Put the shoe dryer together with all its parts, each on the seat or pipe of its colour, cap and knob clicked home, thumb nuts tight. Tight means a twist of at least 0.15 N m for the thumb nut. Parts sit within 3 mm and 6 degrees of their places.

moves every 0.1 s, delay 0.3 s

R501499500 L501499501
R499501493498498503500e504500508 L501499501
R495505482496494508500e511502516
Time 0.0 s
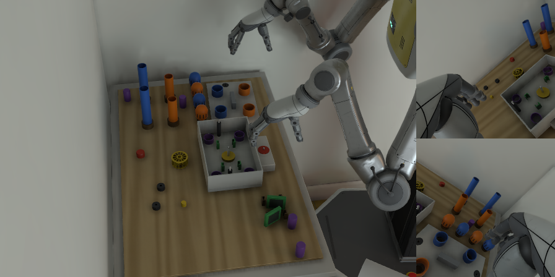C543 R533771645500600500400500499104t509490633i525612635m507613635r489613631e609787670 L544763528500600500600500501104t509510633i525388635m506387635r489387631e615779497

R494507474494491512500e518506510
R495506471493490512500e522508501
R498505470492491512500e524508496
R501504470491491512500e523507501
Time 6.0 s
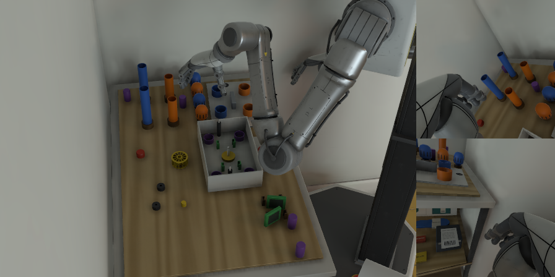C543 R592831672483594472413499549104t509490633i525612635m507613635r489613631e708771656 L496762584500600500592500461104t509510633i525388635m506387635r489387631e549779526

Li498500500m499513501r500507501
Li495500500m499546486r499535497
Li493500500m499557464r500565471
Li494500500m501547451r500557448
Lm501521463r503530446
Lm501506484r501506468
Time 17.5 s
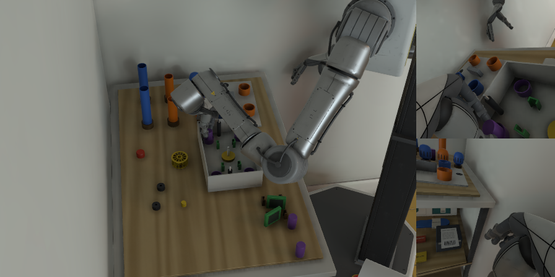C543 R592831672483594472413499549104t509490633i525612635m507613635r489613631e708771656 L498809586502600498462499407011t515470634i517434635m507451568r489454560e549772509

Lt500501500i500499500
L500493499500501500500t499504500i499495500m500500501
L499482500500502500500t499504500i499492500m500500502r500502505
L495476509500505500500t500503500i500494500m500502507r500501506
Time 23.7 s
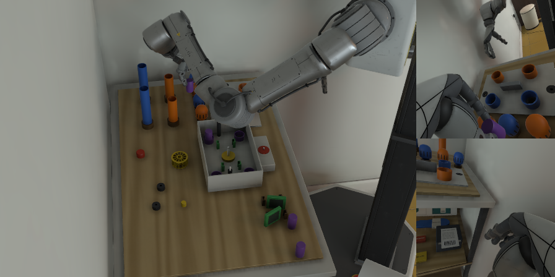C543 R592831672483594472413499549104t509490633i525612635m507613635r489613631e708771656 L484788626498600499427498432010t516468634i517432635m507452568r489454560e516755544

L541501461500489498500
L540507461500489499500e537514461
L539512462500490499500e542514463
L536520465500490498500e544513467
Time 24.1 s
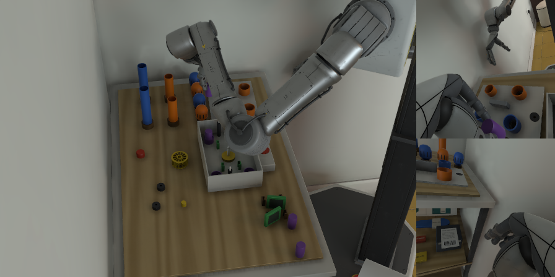C543 R592831672483594472413499549104t509490633i525612635m507613635r489613631e708771656 L503782608499600500441499420010t516468634i517432635m507452568r489454560e531763518

L530529471500490499500e545513473
L521534480499491499500e539513483
L511532489499493499500e528511494
L504524495500496500500e516508501
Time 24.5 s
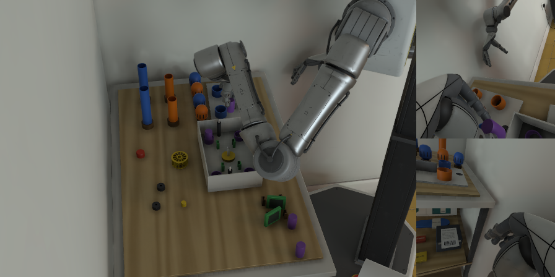C543 R592831672483594472413499549104t509490633i525612635m507613635r489613631e708771656 L517787595500600500452500412010t516468634i517432635m507452568r489454560e546767504

L502511498e505505503
hold
L500500499500500500500
hold
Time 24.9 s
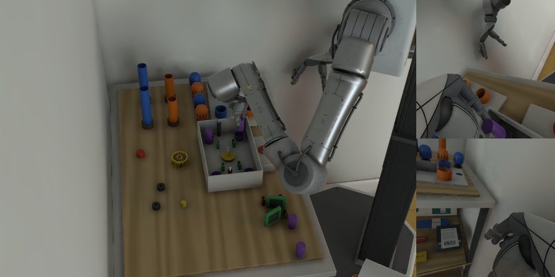C543 R592831672483594472413499549104t509490633i525612635m507613635r489613631e708770656 L523800589500600500462500407010t516468634i517432635m507452568r489454560e561772499

hold
hold
L501506500498499501500
L500512501497499501500
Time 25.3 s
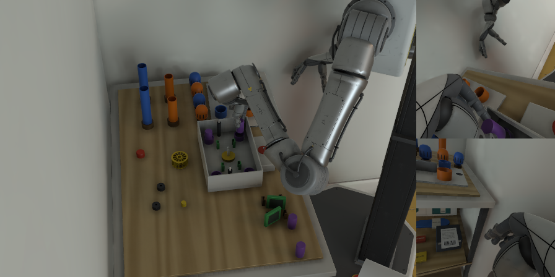C543 R592831672483594472413499549104t509490633i525612635m507613635r489613631e708771656 L523801589500600500462500407010t516468634i517432635m507452568r489454560e561772499

L500512500
L500509499
L501509499
L501510499
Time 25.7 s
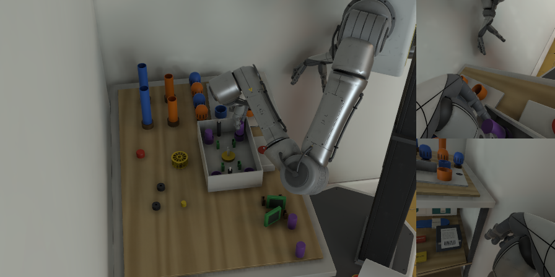C543 R592831672483594472413499549104t509490633i525612635m507613635r489613631e708771656 L523804590500600497463497407010t516468634i517432635m507452568r489454560e561773500

L501509498
L501506498
hold
hold
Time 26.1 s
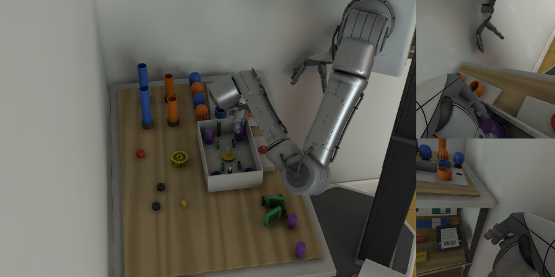C543 R592831672483594472413499549104t509490633i525612635m507613635r489613631e708771656 L523808590500600497463497407010t516468634i517432635m507452568r489454560e562773500

Lt502489497i501510497
Lt501496499i500503499
Lt500501500i500499500
hold
L500500499t500501500
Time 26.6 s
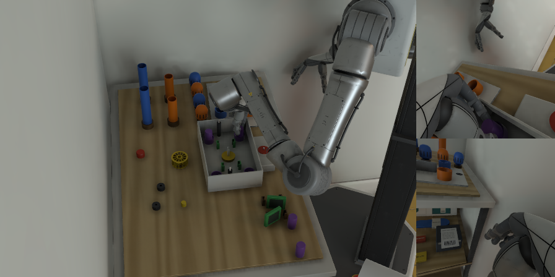C543 R592831672483594472413499549104t509490633i525612635m507613635r489613631e708771656 L523809589500600497463497407010t515468634i517432635m507452568r489454560e563774500

Lt500501500i500499500
Lt500503500i500497500
Lt499505500i500494500m500501504r500501503
Lt500503500m500501506r500501506
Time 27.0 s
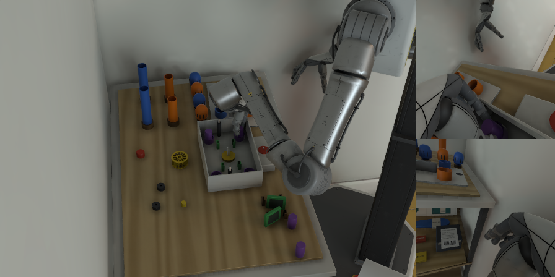C543 R592831672483594472413499549104t509490633i525612635m507613635r489613631e708771656 L523809589500600497463497407013t515470634i517431636m507452568r489454560e563774500

Lt500501500i499498500m500500506r500501506
Li499498500m499500507r500501506
Li499498500m499500506r500501505
Lm500501504r500501504
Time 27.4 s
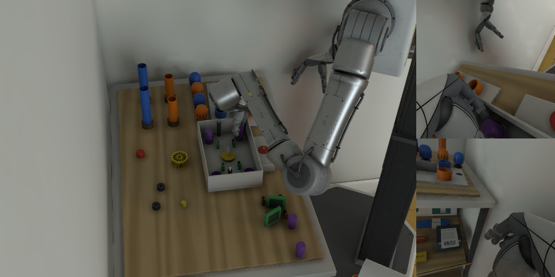C543 R592831672483594472413499549104t509490633i525612635m507613635r489613631e708771656 L523809589500600497463497407018t515474634i517427635m507453572r489455564e563774500

L500500498m500500502
L500498498i499497500m500500502
L501487499
L501478499i499499500
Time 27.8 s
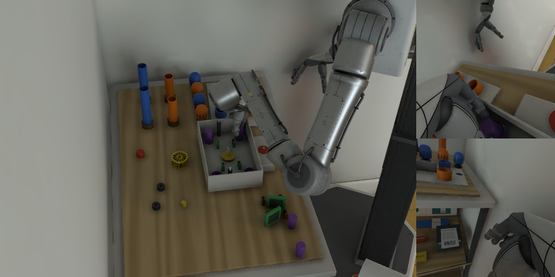C543 R592831672483594472413499549104t509490633i525612635m507613635r489613631e708771656 L523809589500600497463497407018t515474634i517426635m507453579r489456570e563774500

L500487498502500499500i500501500
L500500499503500499500
L501504499
L501502499
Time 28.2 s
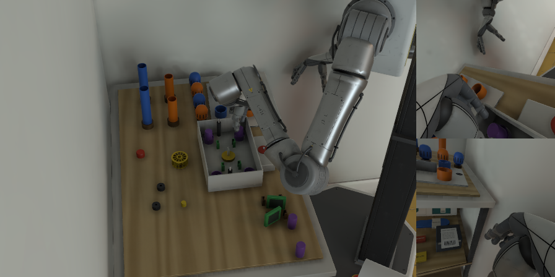C543 R592831672483594472413499549104t509490633i525612635m507613635r489613631e708771656 L523803589500600498463498407019t515474634i516424635m507453580r489456571e561772499

hold
hold
hold
hold
L500501498
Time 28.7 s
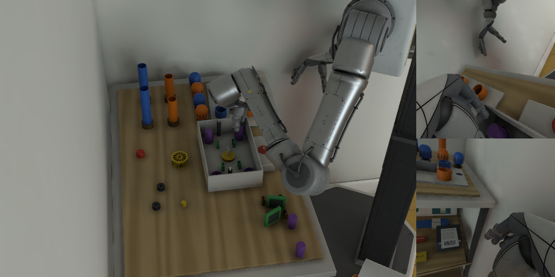C543 R592831672483594472413499549104t509490633i525612635m507613635r489613631e708771656 L523804590500600499463500407019t515474634i516425635m507453580r489456571e562772499

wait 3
R500498499 L500498499
R500493499e498495504 L500493499e498496506
R501486499e498487504 L501486499e499489506
R501479499e498482504 L501480499e497482504
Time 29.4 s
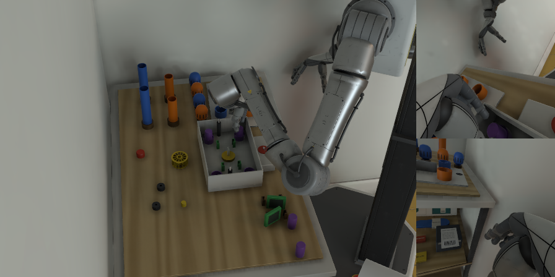C543 R592831672483594472413499549104t509490633i525612635m507613635r489613631e708771656 L523804589500600499463500407019t515474634i516425635m507453580r489456571e562772499

R501474498e499481504 L501475499e494479503
R500475498e498481505 L500475498e494479503
R500479499e498482505 L500479498e496480503
R500480499e498482504 L500481499e497481504
